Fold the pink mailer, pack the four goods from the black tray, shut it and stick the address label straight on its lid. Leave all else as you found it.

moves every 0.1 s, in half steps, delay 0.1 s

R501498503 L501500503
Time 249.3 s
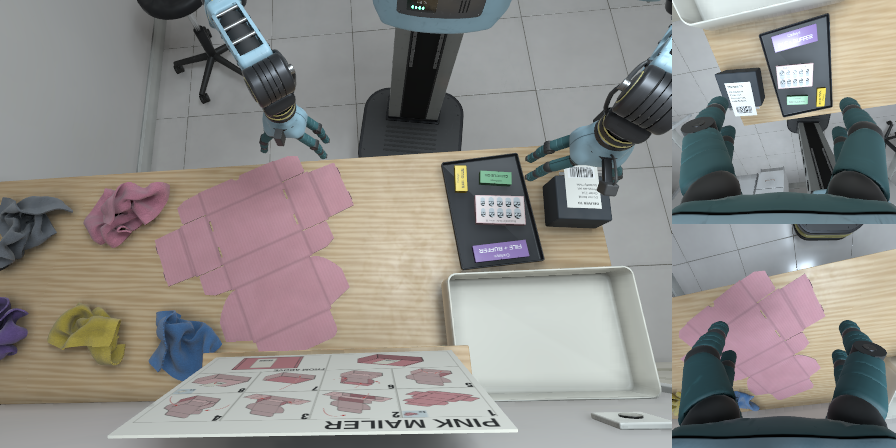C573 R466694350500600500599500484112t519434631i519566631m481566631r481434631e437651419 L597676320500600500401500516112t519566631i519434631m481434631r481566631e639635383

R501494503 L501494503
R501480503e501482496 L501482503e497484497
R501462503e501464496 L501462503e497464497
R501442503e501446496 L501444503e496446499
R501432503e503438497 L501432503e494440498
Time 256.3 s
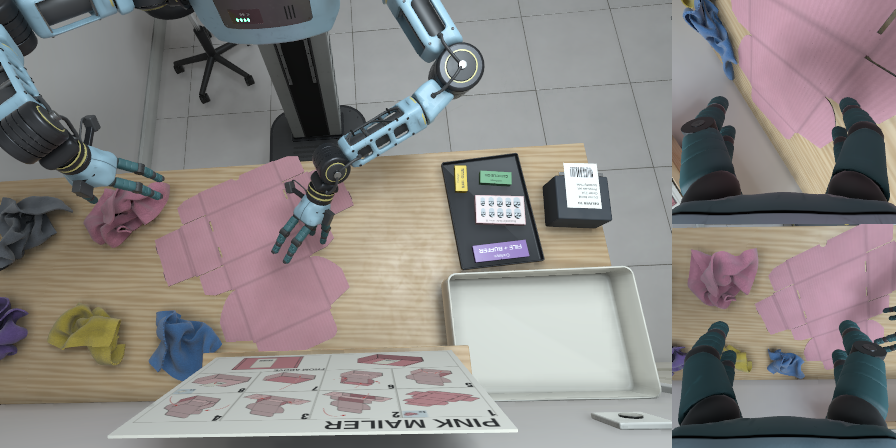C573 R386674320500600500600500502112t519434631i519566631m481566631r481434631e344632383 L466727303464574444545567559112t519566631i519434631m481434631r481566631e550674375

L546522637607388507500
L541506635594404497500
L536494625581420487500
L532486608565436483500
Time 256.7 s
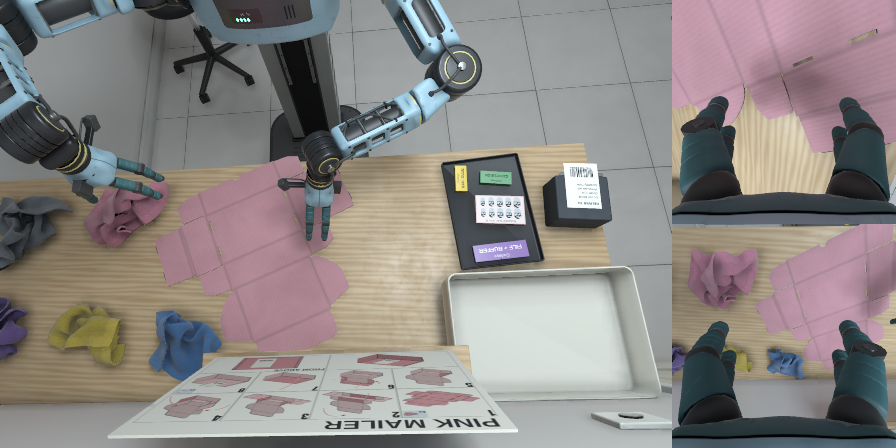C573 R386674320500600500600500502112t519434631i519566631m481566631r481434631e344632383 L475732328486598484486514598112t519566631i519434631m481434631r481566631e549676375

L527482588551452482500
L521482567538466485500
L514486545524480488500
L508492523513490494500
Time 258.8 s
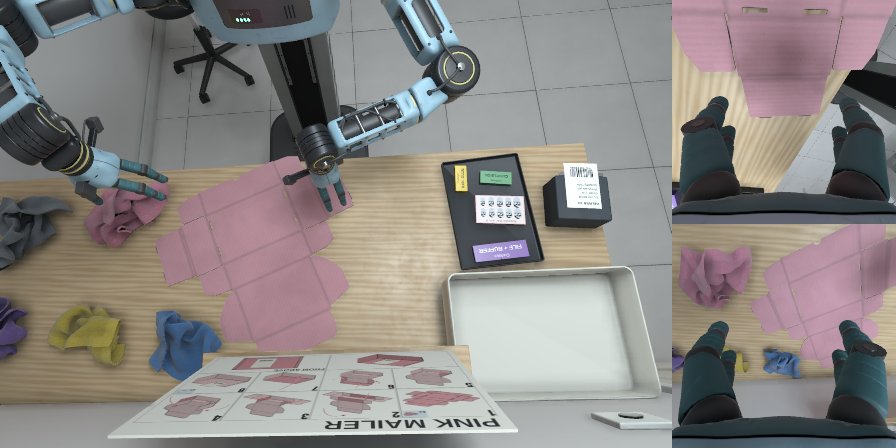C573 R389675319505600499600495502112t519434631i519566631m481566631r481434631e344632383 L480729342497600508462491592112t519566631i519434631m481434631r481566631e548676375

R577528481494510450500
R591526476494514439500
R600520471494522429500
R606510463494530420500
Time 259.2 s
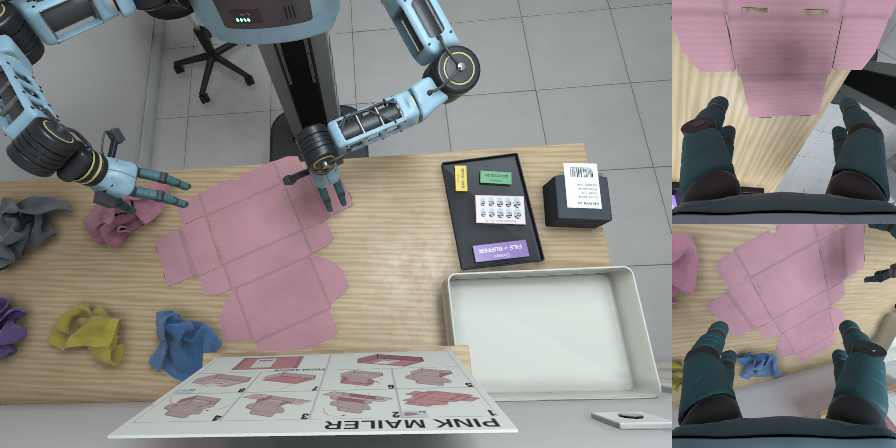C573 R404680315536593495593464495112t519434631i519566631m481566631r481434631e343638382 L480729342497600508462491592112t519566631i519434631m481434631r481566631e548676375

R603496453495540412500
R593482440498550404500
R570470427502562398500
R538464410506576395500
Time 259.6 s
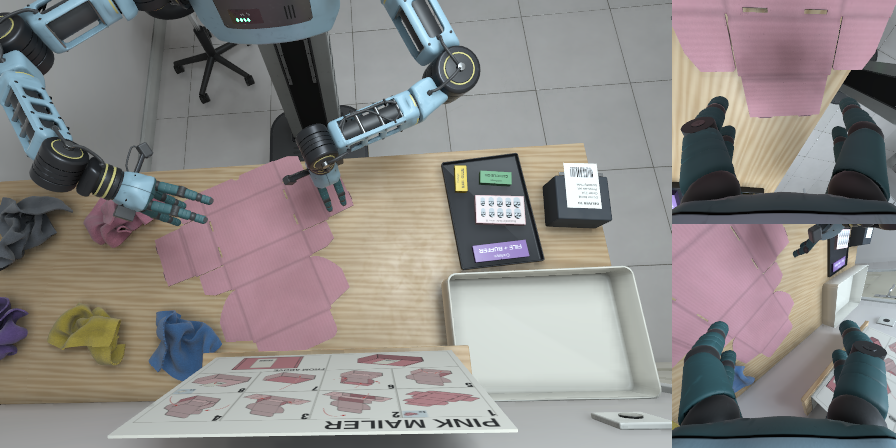C573 R421678305574565480560424476112t519434631i519566631m481566631r481434631e341647382 L480729342497600508462491592112t519566631i519434631m481434631r481566631e548676375

R494466392510590394500
R445474379517604395500
R404488379522612397500
R393492401528612397500
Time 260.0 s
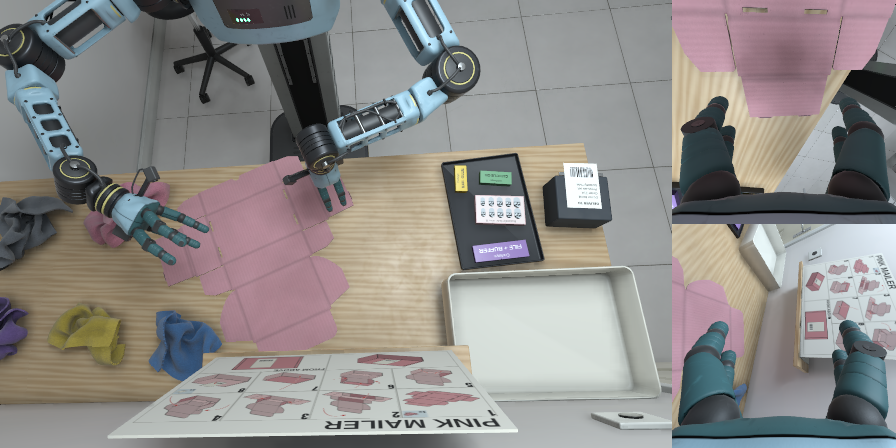C573 R417672286578522442491411455112t519434631i519566631m481566631r481434631e338657386 L480729342497600508462491592112t519566631i519434631m481434631r481566631e548676375

R432480445533596401500e495564522
R498460495536566411500e504558512
R554452537539540430500e513554501
R567462547537524461500e518548492
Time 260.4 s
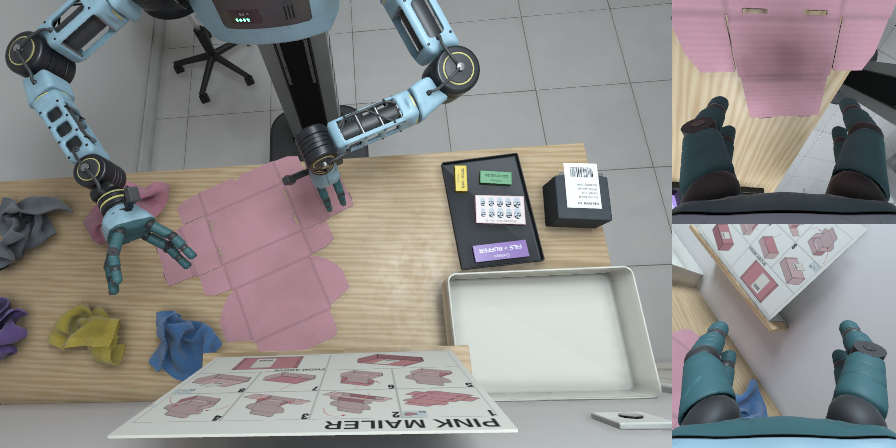C573 R411667280552502415432441457112t519434631i519566631m481566631r481434631e338665390 L479729342497600508462491592112t519566631i519434631m481434631r481566631e548676375

R538488524533518505500e519534484
R488514487524516546500e521514474
R449532460519510577500e521498470
R429540452515502590500e520484467
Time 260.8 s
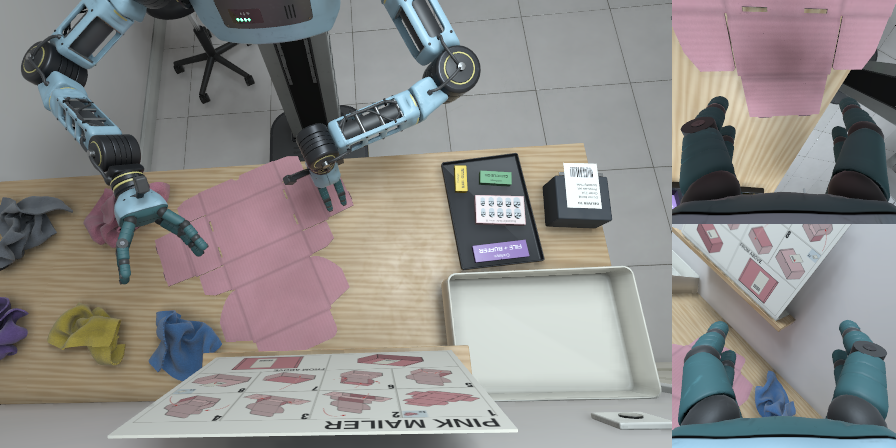C573 R413667281543518411432442455112t519434631i519566631m481566631r481434631e340669388 L480729342497600508462491592112t519566631i519434631m481434631r481566631e548676375

R427540457516490595500e516476470
R434536471519478592500e516470470
R444528484521468586500e519472469
R456522497522458578500e522474468
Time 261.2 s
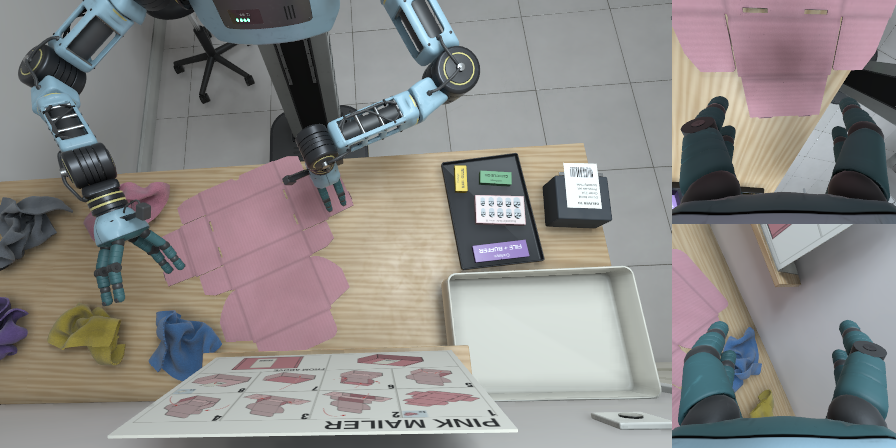C573 R400675274530549418477421444112t519434631i519566631m481566631r481434631e343665382 L480729341497600508462491592112t519566631i519434631m481434631r481566631e548676375

R465522507524450570500
R468534520531446562500
R461566532546448557500
R452604550563460551500e538500464
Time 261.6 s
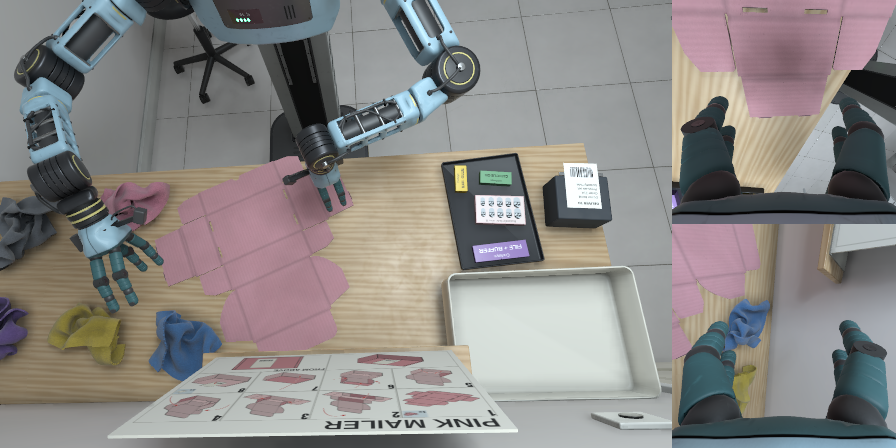C573 R395680275529569434518428433112t519434631i519566631m481566631r481434631e345662379 L480729342497600508462491592112t519566631i519434631m481434631r481566631e548676375

R442632563575476545500e542514465
R440638575579494540500e546526467
R442626580574506536500e542526470
R451604579566510533500e540526475
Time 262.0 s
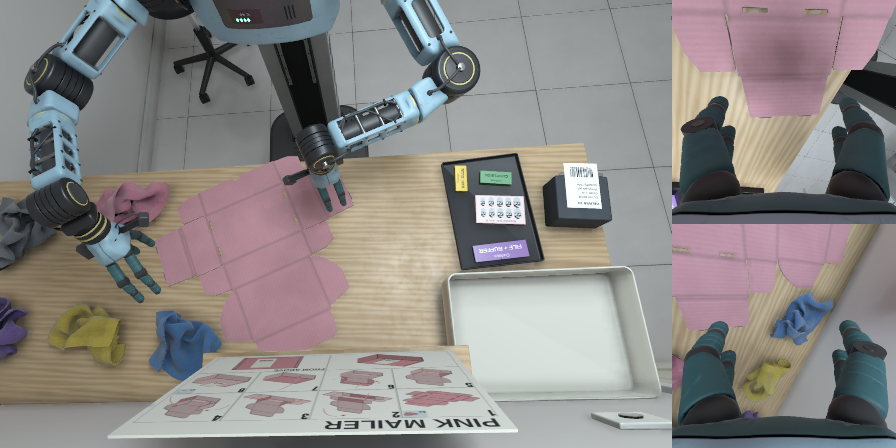C573 R384703288514596475542471414112t519434631i519566631m481566631r481434631e352664373 L480729341497600508462491592112t519566631i519434631m481434631r481566631e548676375

R459582574557510529500e536524480
R468560563547510523500
R476542549536508519500
R484526535523506513500
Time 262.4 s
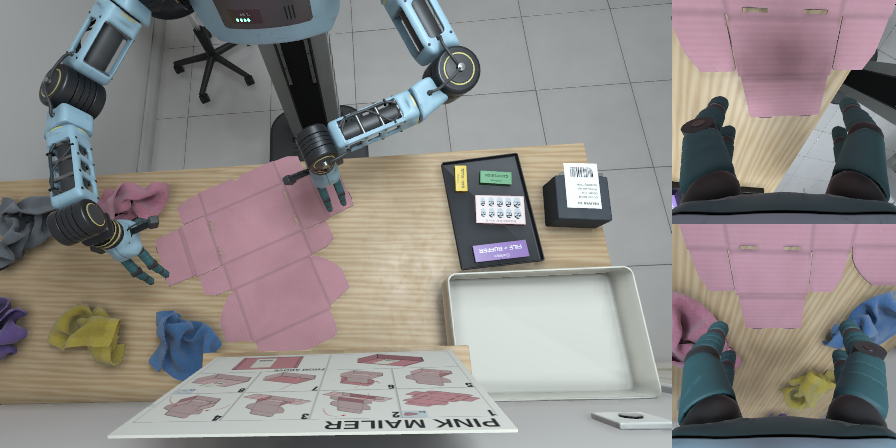C573 R379714298501600500540500408112t519434631i519566631m481566631r481434631e355667371 L480729342497600508462491592112t519566631i519434631m481434631r481566631e548676375

R492514520
hold
hold
hold
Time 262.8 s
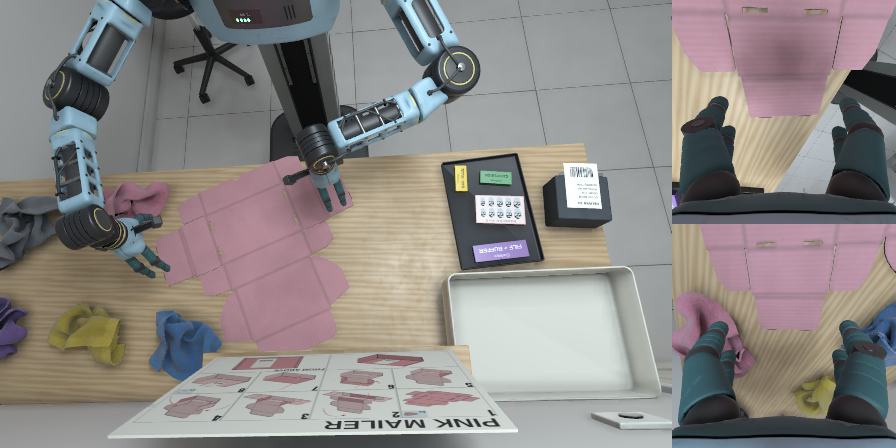C573 R377717301497600508538509408112t519434631i519566631m481566631r481434631e357668370 L480729342497600508462491592112t519566631i519434631m481434631r481566631e548676375

hold
R501498503500500500500
hold
R502496505
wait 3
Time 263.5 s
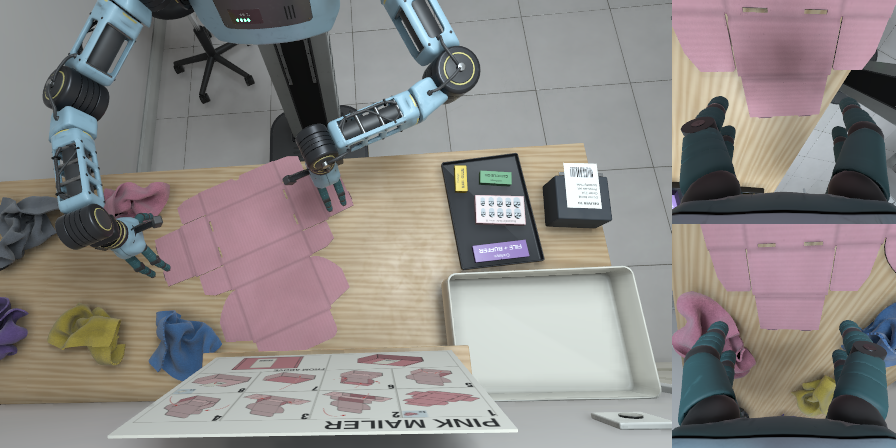C573 R377716301497600508538509408112t519434631i519566631m481566631r481434631e357668371 L480729342497600508462491592112t519566631i519434631m481434631r481566631e548676375

R503524499 L503514499
R507552494 L503530497
R513584490 L503552493
R517604485500500500500 L504566491
R517614485 L505570493
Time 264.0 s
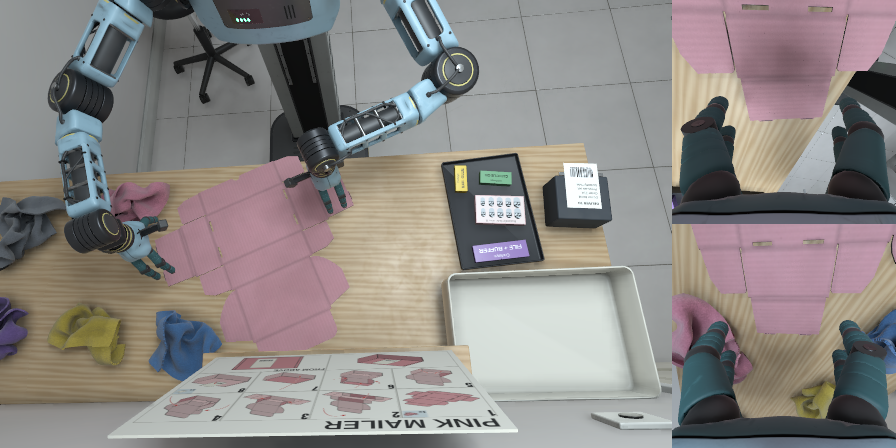C573 R378723300497600508538509408112t519434631i519566631m481566631r481434631e359670370 L480733341497600508462491592112t519566631i519434631m481434631r481566631e548678375

R513614488 L503568497
R509598495 L503556499
R504576500 L501544503
R502546501 L501526503
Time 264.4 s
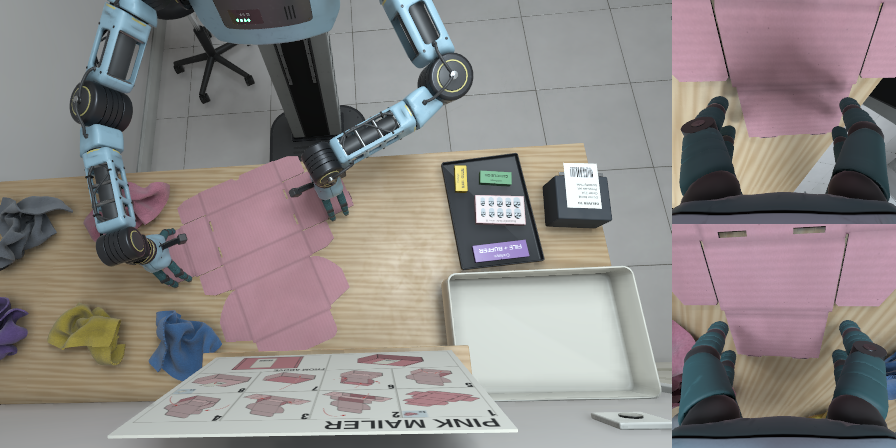C573 R380743298497600509538510408112t519434631i519566631m481566631r481434631e367677368 L480745339497600509462491592112t519566631i519434631m481434631r481566631e546682376

R503522503
R508506512500504500500 L512504498500504500500
R515500521500506500500 L522502494500508500500
R524500531500510500500 L535502488500512500500
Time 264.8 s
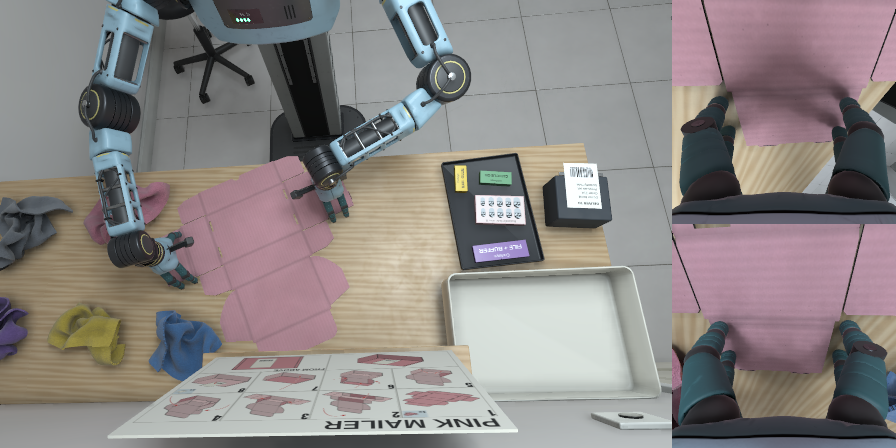C573 R381747299497600508537509408112t519434631i519566631m481566631r481434631e367678368 L481747340497600508463491593112t519566631i519434631m481434631r481566631e546683377

R530500538500514500500 L543502483500514500500
R537500543500516500500 L551502482502516501500
R540500546502518501500 L556500479502516501500
R542500545502518501500 L557500476502518501500
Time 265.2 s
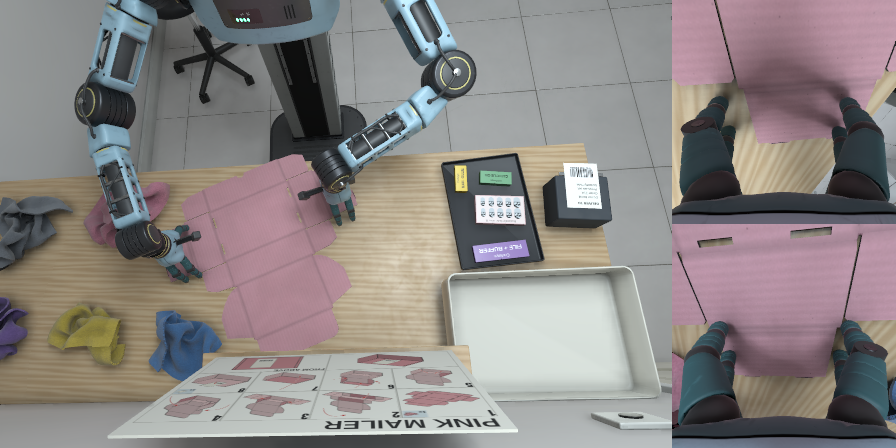C573 R385747303497600508531508405112t519434631i519567631m481567631r481434631e364680371 L486747337498600508469492595112t519566631i519434631m481434631r481566631e549682378

R543500543503520499500i500498501 L561502471500518500500
R543500543503520499500m500499501 L561502466500520500500
R543500543503520499500 L561502466500520500500
R546500542503518499500 L558500467502520501500
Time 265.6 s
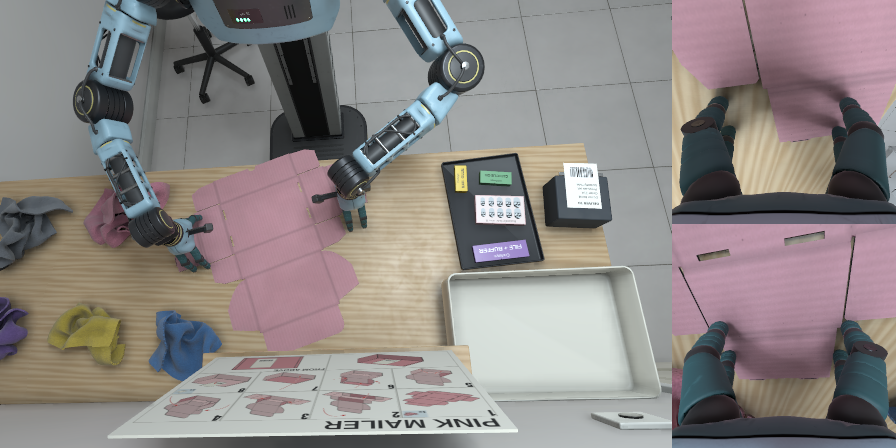C573 R392747311498600508519509402112t519434631i519567631m481567631r481434631e360683375 L497747332498600508481492598112t519566631i519434631m481434631r481566631e553679380

R544500541501518498500m500498501 L556500469502518501500
R543500539500518500500i500498501 L553500470503518499500
R540500535502516501500i500498501m500497501e498504506 L548502472501516498500
R537500532503514499500m500497500 L542502476501514498500
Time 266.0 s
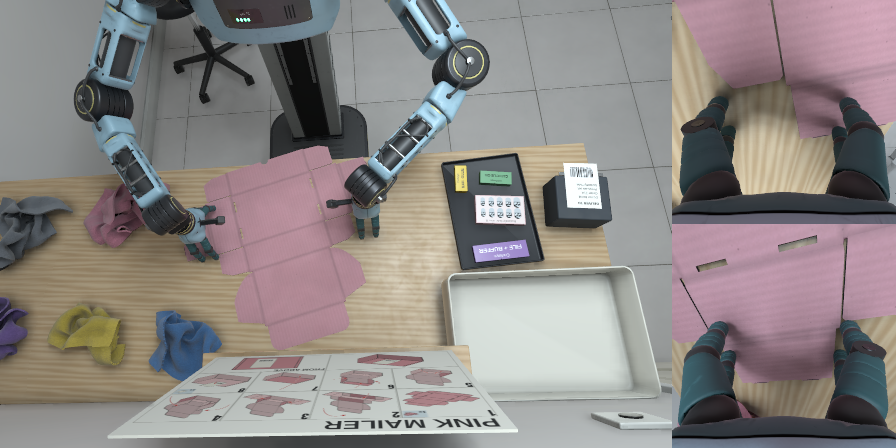C573 R398747316499600508509508401112t519434631i519566631m481567631r481434631e359685377 L504747327499600508490491599112t519566631i519434631m481434631r481566631e554678380

R530500527503512499500 L533502481500512500500
R520500519i500498500m500497500 L522500487
hold
hold
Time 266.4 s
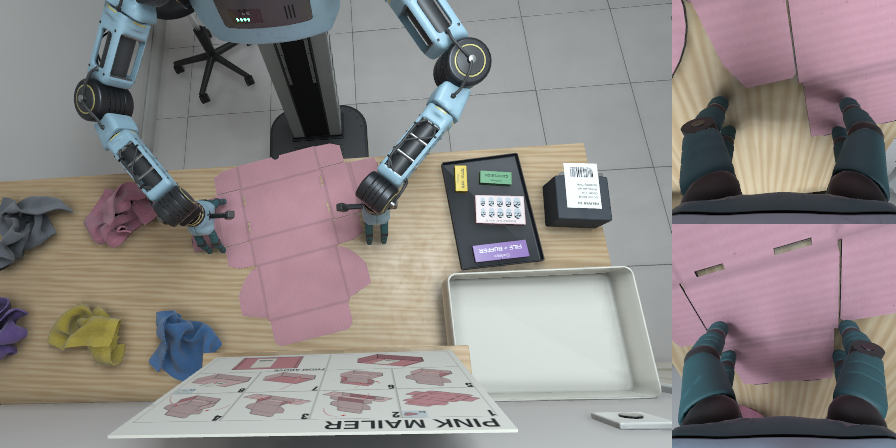C573 R404747321500600508502508400112t519434631i519566631m481566631r481434631e359685378 L510747323500600508498492600112t519566631i519434631m481434631r481566631e554677380

Ri500499500
Rm500499501
Ri500500501
Ri500501500 B496500500
Rm500499501 B485500500
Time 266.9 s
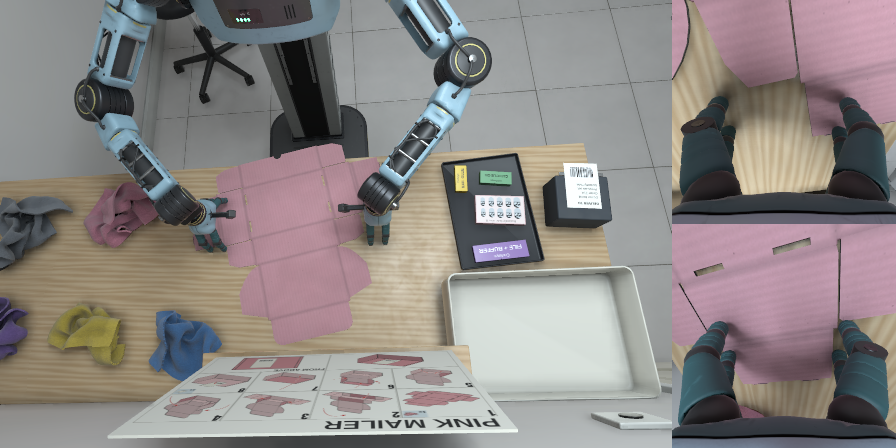C573 R404747321500600509502509400112t519434631i519566631m481566631r481434631e359685378 L511747323500600508498492600112t519566631i519434631m481434631r481566631e554677380

B472500500
B468500500
Ri500497501 L501498513i500504502 B476501500
Lm500503501
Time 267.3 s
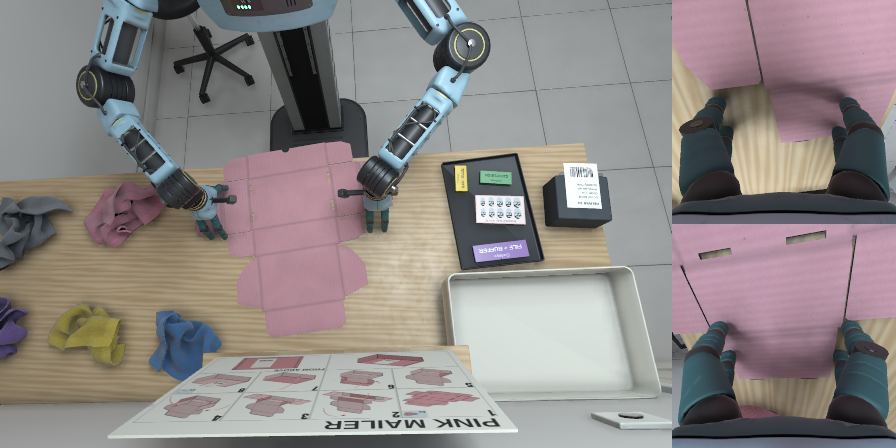C573 R404746334500600508502508400112t519434631i519567631m481566631r481434631e358685389 L511747336500600507498493600112t519566631i519433631m481433631r481566631e555677391

Rm500499500 Li500501500
Ri500500501m500501500 Lm500501500
Ri500501500m500502499
Rm500503499 Lm500499500
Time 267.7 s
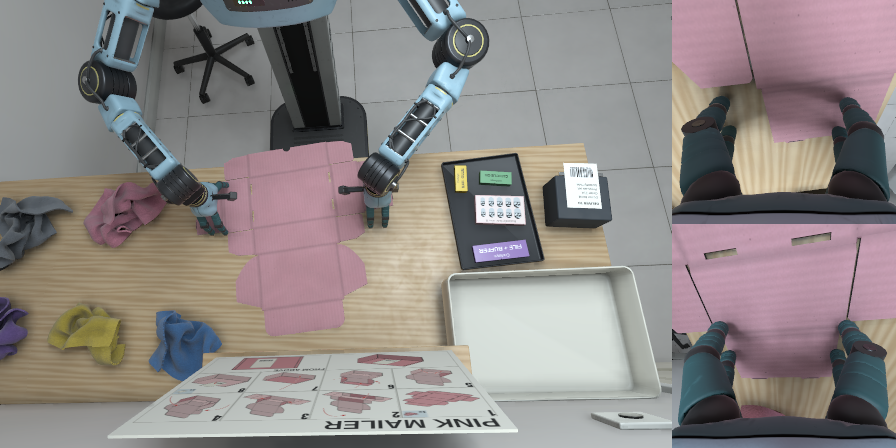C573 R404747332500600508502508400112t519434631i519565632m481564632r481434631e358685389 L511747334500600508498492600112t519566631i519435631m481435631r481566631e554677391

Li500498500m500498500
Rm500502499 Li500499500
Rm500502499
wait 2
R499500508500500500500t500511500i500489500m500490500r500511500 L500494500500500500500t500489500i500511500m500511500r500489500
R498500514t500512500i500488500m500488500r500512500 L499486497t500488500i500512500m500513500r500488500
